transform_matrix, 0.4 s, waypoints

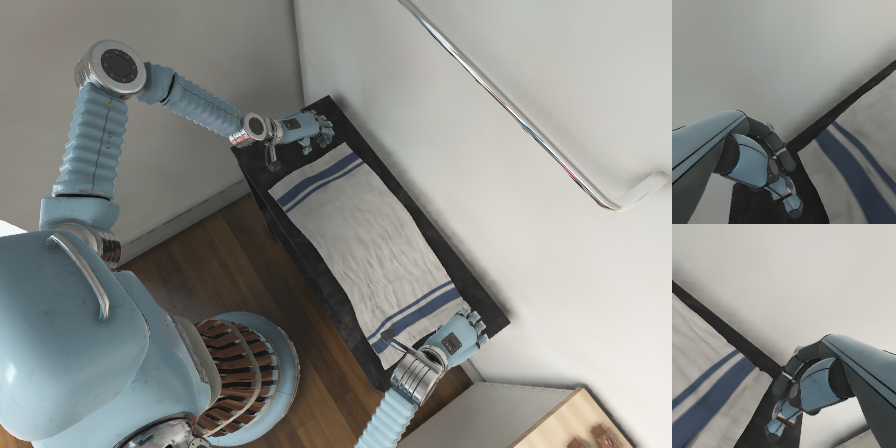R 601 -267 73, 0 1 -100, 100 1 0, 35, tips 16 63 127, 25 115 127, 7 115 127, -11 116 122, -27 118 106. L 604 334 72, 0 -1 -100, -100 -1 0, 35, tips 16 -63 127, 24 -115 127, 7 -115 127, -11 -116 122, -28 -118 106. Camera 328 -191 1015, 20 29 -94, 83 -55 0
right matrix: -0.014 1.000 -0.001 0.601 1.000 0.014 0.007 -0.267 0.007 -0.001 -1.000 0.073; gripper: 0.035; thumb: 0.016 0.063 0.127; index: 0.025 0.115 0.127; middle: 0.007 0.115 0.127; ring: -0.011 0.116 0.122; little: -0.027 0.118 0.106
left matrix: 0.006 -1.000 0.002 0.604 -1.000 -0.006 -0.006 0.334 0.006 -0.002 -1.000 0.072; gripper: 0.035; thumb: 0.016 -0.063 0.127; index: 0.024 -0.115 0.127; middle: 0.007 -0.115 0.127; ring: -0.011 -0.116 0.122; little: -0.028 -0.118 0.106

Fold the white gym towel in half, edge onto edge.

right matrix: 0.455 0.891 0.003 0.672 0.891 -0.455 -0.001 -0.266 0.001 0.003 -1.000 0.077; thumb: 0.016 0.064 0.126; index: 0.025 0.114 0.127; ring: -0.011 0.115 0.122
left matrix: 0.480 -0.877 -0.002 0.678 -0.877 -0.480 0.002 0.332 -0.003 0.001 -1.000 0.076; thumb: 0.016 -0.063 0.126; index: 0.025 -0.115 0.128; middle: 0.006 -0.116 0.127
